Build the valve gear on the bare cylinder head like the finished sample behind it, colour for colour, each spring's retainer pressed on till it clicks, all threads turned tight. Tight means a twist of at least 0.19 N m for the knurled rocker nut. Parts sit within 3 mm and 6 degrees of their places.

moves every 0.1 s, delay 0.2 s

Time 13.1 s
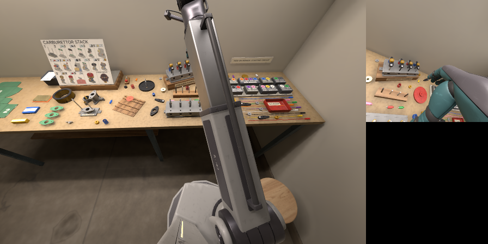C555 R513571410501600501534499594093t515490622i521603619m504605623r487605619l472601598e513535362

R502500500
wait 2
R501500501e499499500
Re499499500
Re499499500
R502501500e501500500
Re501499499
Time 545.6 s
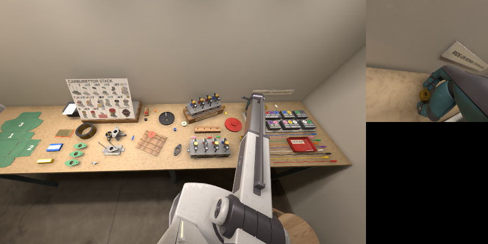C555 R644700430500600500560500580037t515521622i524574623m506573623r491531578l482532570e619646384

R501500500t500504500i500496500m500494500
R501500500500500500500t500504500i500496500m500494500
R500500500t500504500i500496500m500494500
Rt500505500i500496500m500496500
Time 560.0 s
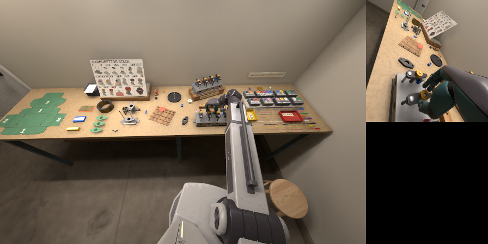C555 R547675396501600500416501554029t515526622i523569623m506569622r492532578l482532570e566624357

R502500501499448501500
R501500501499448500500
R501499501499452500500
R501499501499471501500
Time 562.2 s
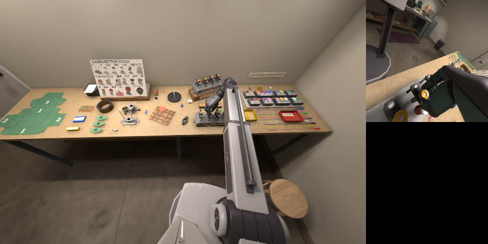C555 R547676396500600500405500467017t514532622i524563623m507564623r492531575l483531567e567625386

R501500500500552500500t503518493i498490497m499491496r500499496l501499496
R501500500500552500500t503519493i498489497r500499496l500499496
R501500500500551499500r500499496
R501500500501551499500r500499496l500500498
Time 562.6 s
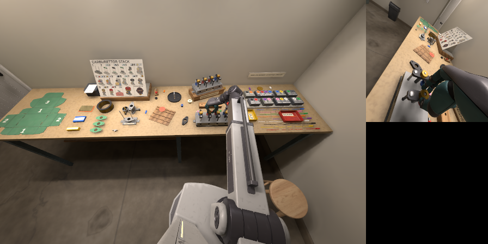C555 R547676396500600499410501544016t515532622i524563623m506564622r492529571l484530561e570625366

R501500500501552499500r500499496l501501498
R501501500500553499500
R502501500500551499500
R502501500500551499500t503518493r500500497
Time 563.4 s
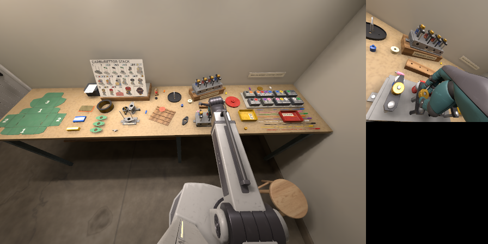C555 R547676396499600500544501590016t516532622i524563623m506564622r493528565l484531557e542624344

R502501500499551499500
R502501500499553499500
R503501500499552499500
R502500500498552500500t501519493m500494498r499501498
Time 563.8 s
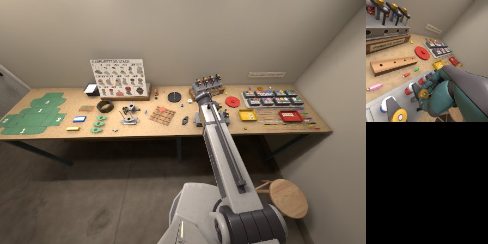C554 R554674400500600501594500534016t516531622i524563623m506563622r493528565l484531557e535623360

R502500500498552500500
R502500500498548500500
R502500500498529500500
R502500499499511501500
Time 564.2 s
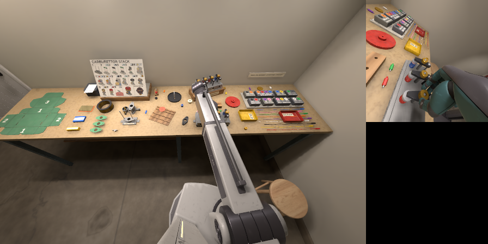C554 R555674400500600501594500465016t515530622i524562623m506562622r492529565l484531557e531623381

R502500499499502501500
hold
R501500500500500500500
hold
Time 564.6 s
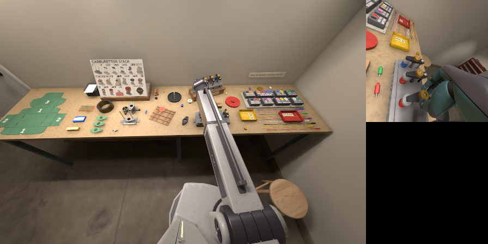C555 R548676396501600501581500442016t514530622i524561622m506563622r492529565l484531557e526625384

hold
hold
R501500500500500500500
hold
Rt505521493l500500501
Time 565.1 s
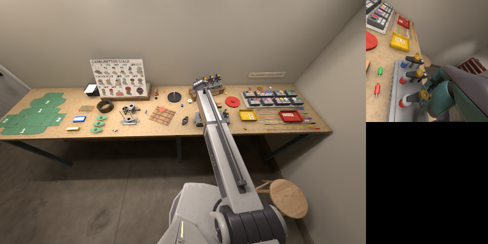C555 R547676396502600501581499441016t514530622i524561622m506563622r492529565l484531557e525625384

hold
Rt504520493i498491498
R502500500499499502500t502510497i499496499m500497499r500500499l501500500
R502500499t499500500i500499500m500500499r500500501
R501500498499499502500t500499500i500501500m500501500r500500501
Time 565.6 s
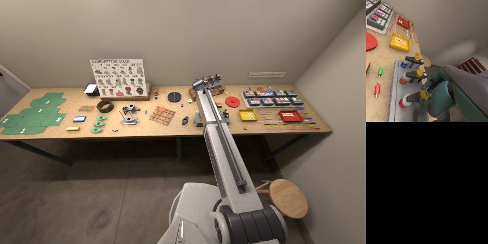C555 R547676396502600502581499441016t514531622i524562623m506563622r492529564l483531557e525625384

Ri500501500r500500499
R501500499499486501500t500500499m500502500r500500499
R501500500500465501500i500502499m500502500
R501500500500452501500t499498499i500504500m500503500
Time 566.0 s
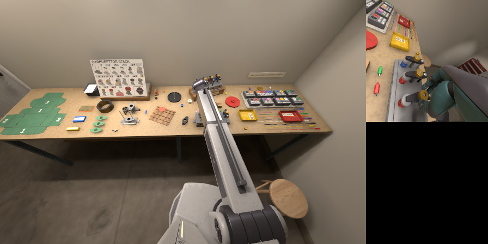C555 R547676396500600501581500442020t514528623i524563623m506564622r492529565l483531556e526625384

R501500499500449500500
R500500499501448500500t499498500i500501500
R500500500501447501500t501499500i500501500m500501500r500500503l499501504
R501499500500447501500t501500500i500502500m500501500r500499505l499500505
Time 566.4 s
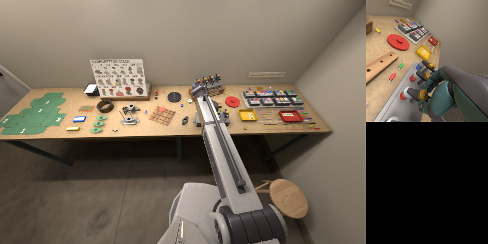C555 R548676396500600500600500492024t514526622i524566623m506566622r492529565l483531556e524625367

R501499500501448501500m500502500r499502509l499500509
R501500500501447501500t501501500r499502507l500500505
R501500500501447501500i500501500r499503507l500502507
R501499500501448502500l500501506
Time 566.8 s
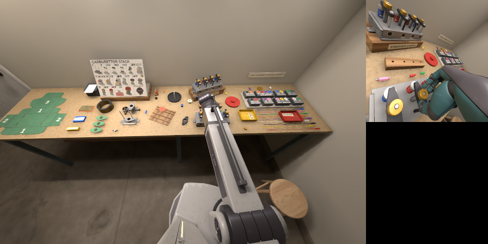C555 R547675396500600499570501572028t514525622i524568623m506568622r492528571l482531562e533624349

R502499501502447502500l500501505
R502499501502447502500
R502499501501448501500m500500501
R501498501501447502500
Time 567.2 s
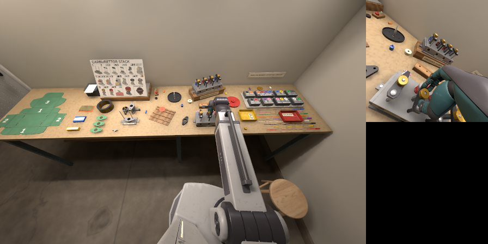C555 R547676395501600498507502600028t515526622i524569623m506569622r491531578l482532569e550624344

R501499501501448502500
R502499502501447502500
R502499502500447502500
R501499501500447501500
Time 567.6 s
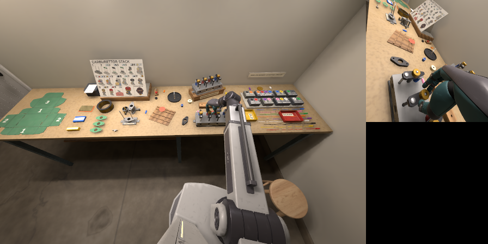C555 R547676395501600499435501576028t515526622i524569623m506569623r491532578l482532570e565624355

R501499501500448501500
R501499501500447501500
R501499501499448501500
R501499501499461501500
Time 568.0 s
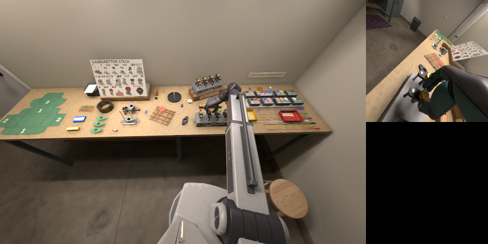C555 R547676395502600501400501506028t515526622i524569623m506569623r491532578l482532570e569625375

R500499501499482501500
hold
hold
Ri500502500m500499499
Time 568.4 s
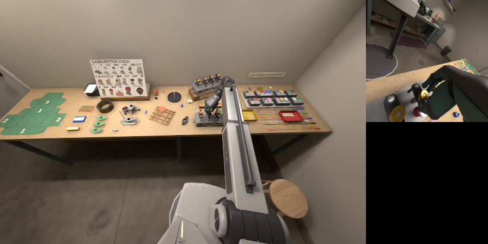C555 R547676395500600500416501445028t515526622i524569623m506569623r491532578l482532570e565625389

R501500501t500503500i500498500m500496499
R501501501t500504500i500497500m500495500
R501501501500501500500t500504500
R501501501t500499500i500497500m500496500
Ri500497500m500495500
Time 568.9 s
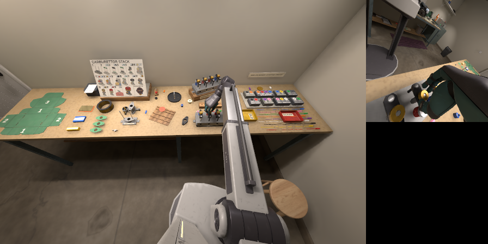C555 R547676396500600500416500445025t515528622i524568623m506567622r491532578l482532570e565625390

R501501500500501500500i500497500m501500500
Ri500497500m500501500
R502500500500504500500i500497500
R502500500500522500500i500499500m500499500
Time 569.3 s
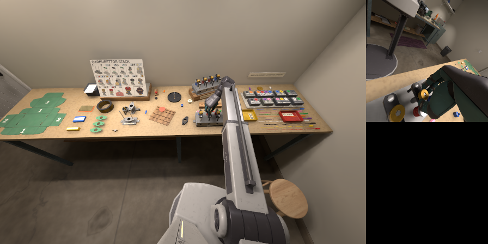C555 R547676396501600500416500446021t515527622i524564623m506563623r491532578l482532570e565625389

R502500500500542500500t501507498i499498499m500495498r500499498l501500500
R502499500500550500500t501515496i498494498m500491497r500499496l501499497
R501499500500551500500t502519494i498491498m499489496l501499496
R501499500501553500500t502517494m499489496r500499496l502499496
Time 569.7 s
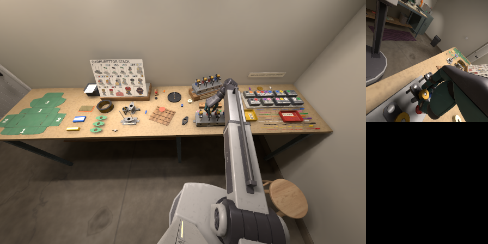C555 R547676396501600500405501467021t515527622i524563623m506564623r491532578l482532570e569625382

R501499500501553500500i499490498r500499496l502500496
R501499500501552500500r500499496l501500496
R501500500500551500500r500499496l501499496
R501500500500552500500t501517494i498492498r500499496l500499496
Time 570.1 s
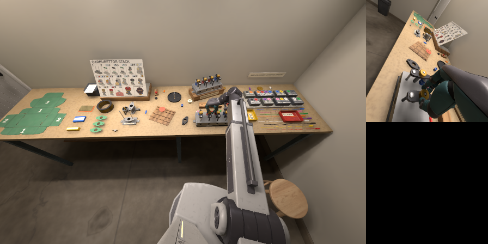C555 R547676396501600499415501553017t515531621i524563623m506563623r491530574l484531564e568625361

R501500500500552499500r500499496l500500497
R501500500500552499500r500499496
R501500500501551499500r500500496l500501498
R501500500500552498500r500500496
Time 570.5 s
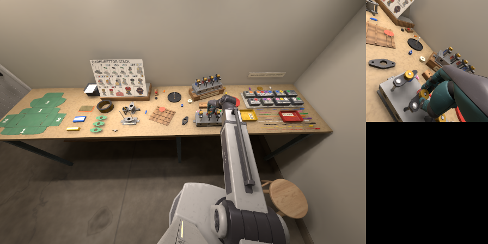C555 R547676396500600498477501597017t515531621i524562623m506563623r492529569l484530559e555625346

R502501500500552498500
R502500500500552499500r500500496
R502500500499552499500
R502500500499552498500
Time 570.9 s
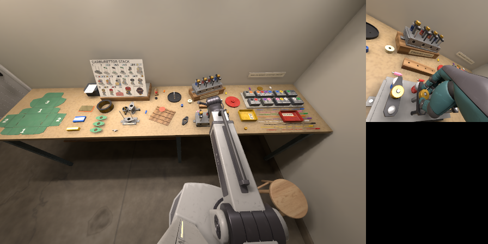C555 R547676396499600499543501590017t515531621i524562623m506563623r492529566l483531557e538625346

R501500500499552498500
R501500500499551499500
R501500500499551500500
R502500500499551500500
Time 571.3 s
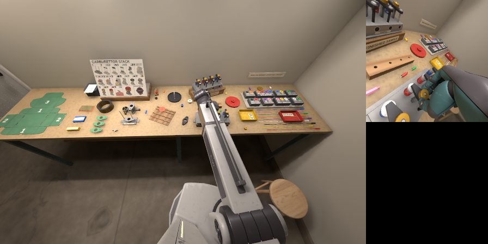C555 R547676396500600500595500532017t516531621i524562623m506562623r492529564l483531556e525625361

R502500500499548500500
R501499500499529500500
R501499500499509500500
hold
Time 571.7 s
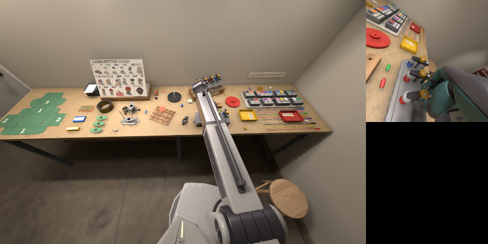C555 R547676396500600501590500457017t516530621i524562623m506562623r492529564l483531556e525625382

hold
Rt500509497i499496499m500495498r500500499
R501499499t500499500i500499500m500499500r500500501l500500501
R501498499i500501500m500501500r499500500l500500499
R501498499500497501500r500500499l500500499
R501499500500479501500t500500499i500501500m500501500r500500499l501500500
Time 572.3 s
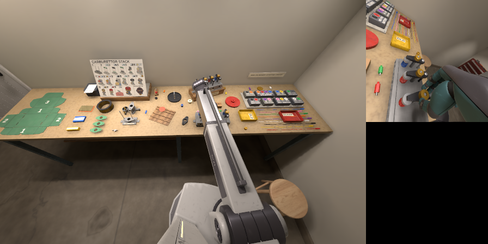C555 R547676396500600500582500442018t515529621i524563623m506563623r492529565l483531556e525625384

R501500500500459500500i500501500m500502500l500500501
R501500499501450500500t500497500i500504500m500504500
R501499500501448500500t500497500
R501499500501447500500r500500501l500500502
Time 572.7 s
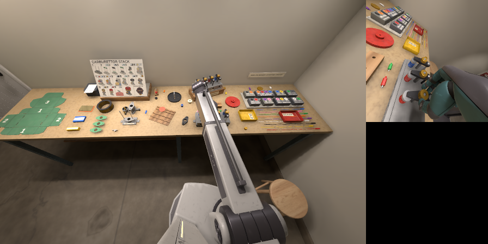C555 R547676396500600500596500471021t515528621i524564623m506565623r492528565l483531556e523625376

R501500500501448501500t500500501i500502500m500502500r500500505l500500508
R501500500501448501500r500502509l501499508
R502500500501448501500l500500506
R501500500501448501500r500501504l500500505
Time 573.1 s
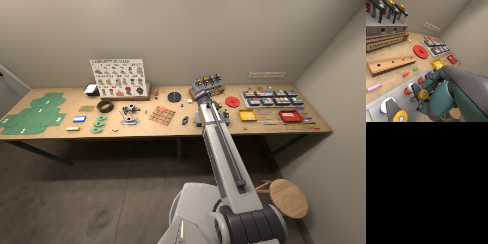C555 R547676396500600499588501548028t515525621i524568623m506568623r492528567l482531559e528624355

R501499500502448501500r500501503l500500504
R502499500502448501500r499501503l500500504
R502499501501448501500r499501503l500501502
R502499501501448502500l500501502
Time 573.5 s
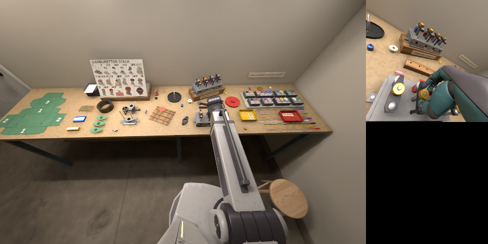C555 R547676396500600498528501596028t515526622i524569623m506569623r492530575l482530566e543624344

R502499501501448502500l500501502
R502499501501448502500l500501502
R501499501501448502500
R501500501500448502500
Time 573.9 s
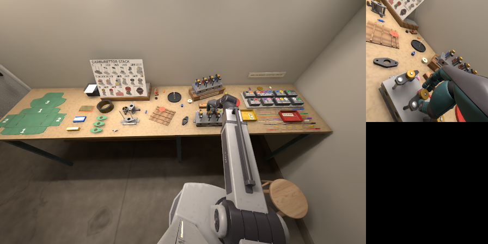C555 R547676396501600499452501588028t515526622i524569623m506569623r491531578l482531569e559624349

R502500501500448501500l500501501
R502499501500447501500
R502499501499447501500
R501500501499448501500
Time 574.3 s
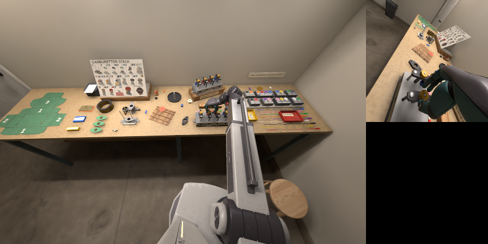C555 R547676396501600500407501538028t515526622i524569623m506569623r491531578l482532570e569625367

R501500501499452501500
R501500501499470501500
hold
hold
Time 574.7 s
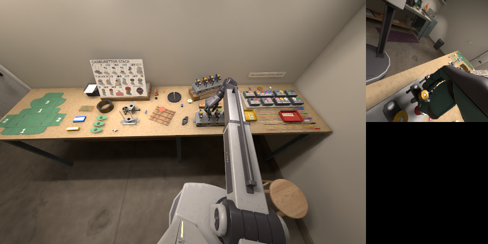C555 R547676396500600501412500453028t515526622i524569623m506569623r491531578l482532570e566625387

hold
Rt500502500i500497500m500497500
R501501501t500505500i500494500m500494500
Rt500505500i500493500m500494500
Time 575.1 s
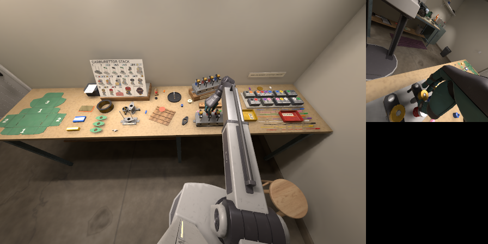C555 R547676396500600500416500445028t515526622i524569623m506569623r491531578l482532570e565625390

R501501500500501500500t500505500i500494499m500494500
Rt499500500i500499500
Rt500508497i499496499m500496498r500500498l501500500
R502500500500501500500t501516494i498493498m500493496r501499496l501499497
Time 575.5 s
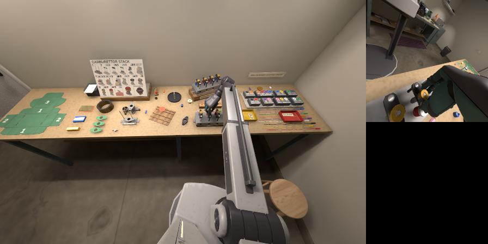C555 R547676396500600500416500446019t515529623i524563623m506564624r491531578l482532570e565625390

R502500500500505500500t502518493i498491498m500492496l502499496
R501500500500522500500t502517494m500491496r500499496l502499496
R501500500500541499500r500499496l502500496
R501500500500550500500r500499496l501499496
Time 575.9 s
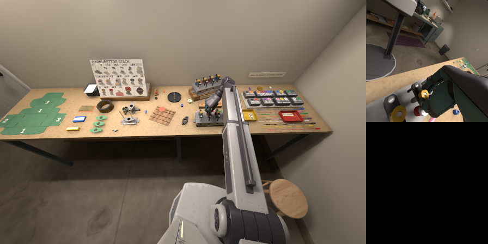C555 R547676396500600500412500453017t515531622i524563623m506563623r492531575l483531567e566626389

R501500500500551500500t503519493i498490498m499490496r500499496l501499496
R501500500500552500500r500499496l500499496
R501500500501552500500r500499496
R501500500501552499500r500499496l500500498
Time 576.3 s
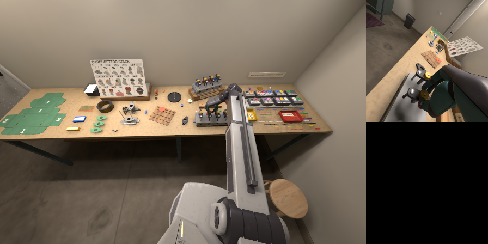C555 R547676396500600499403501525016t515531622i524562623m506563623r492529571l484530561e570625372

R501500500500552499500r500499496l500501498
R501501500500552499500
R501501500500551499500r500500497
R502501500500551499500
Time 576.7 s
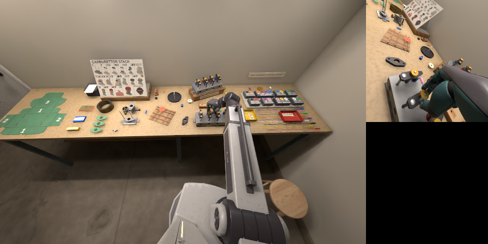C555 R547676396500600499450501587016t515531622i523562623m506562623r492528567l483530558e562625352

R502501500500552499500
R501501500500551498500r500501497l501500500
R501501500500551498500
R502501500500552498500
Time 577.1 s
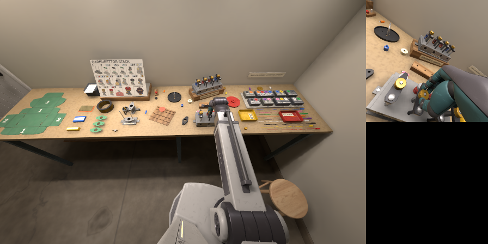C555 R547676396499600499516501599016t515531622i523562623m506562623r492528566l483531557e547625344

R502501500499553499500
R501501500499552499500
R501501500499551499500
R501501500498552499500
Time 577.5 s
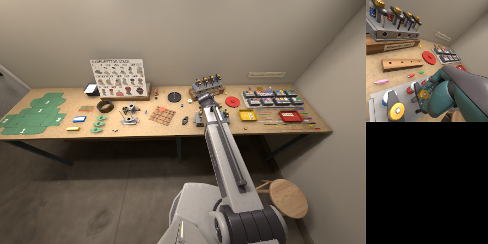C555 R547676396499600501586501551016t515531622i523562623m506562623r492529564l483531556e531625352

R501501500498551499500
R501500500498551499500
R501500500498548500500
R501500500498530500500
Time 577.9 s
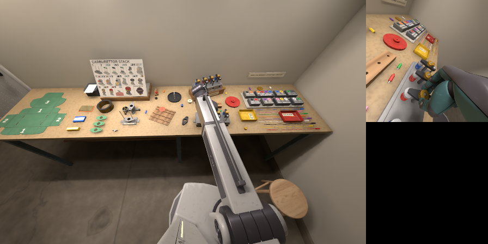C555 R547676396500600502597501476016t515530622i523562623m506562623r492529564l483531556e523625371

hold
R501500500
hold
Rt502515495i499494499m500494498
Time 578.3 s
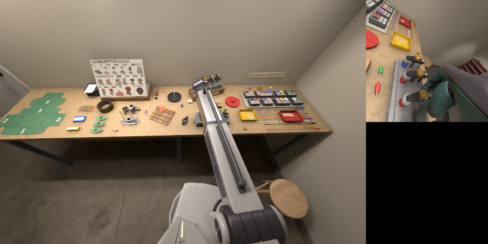C555 R547676396500600500582500443016t515530622i523562623m506562623r492529564l483531556e525625384

Rt501505498i500498499m500498499r500500499
Rt500499500i500501500m500501500r500500501
R500499500r499500500
R500499500500497500500i500501500m500501500r500500499
R501500500500479501500t500499500i500501500m500501500r500500499
R501500500500459501500t500497500i499503500m500503500
R501500500501450500500t500496500i499506500m500505500r500500503l500500502
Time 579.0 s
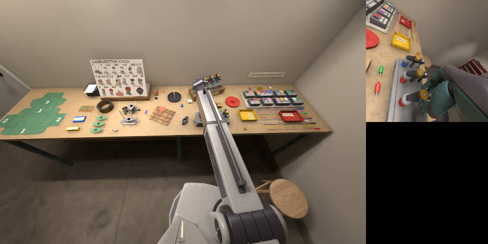C555 R547676396500600500583500444020t515528622i524564623m506564623r492529565l483531557e525625384

R501500500501448500500r499501507l499500505
R501499500501448500500t500500499i501503500r499501505l499501510
R501499500501448501500t500501500i501500500r499502508l499501507
R501500500501448501500r500501503l500500503
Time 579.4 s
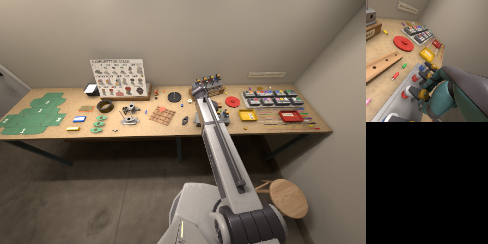C555 R547676396500600499600500500028t515525622i523568623m506568623r492529567l483531558e524625365

R502500500501448501500r500501503l500501502
R501500500501448501500r500501503l500501505
R501499500502448501500
R502499500502449501500r500500502l500501502
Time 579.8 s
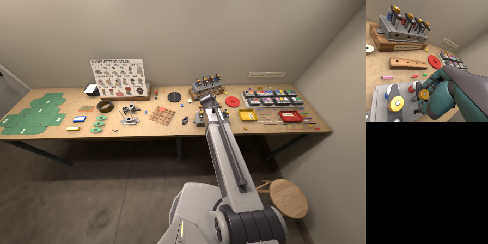C555 R547676396500600498570501571028t515526622i524569623m506569623r492530574l482531565e535625348

R502499500501449501500l500500502
R502499501501449502500
R502499501501448502500
R502499501501448502500
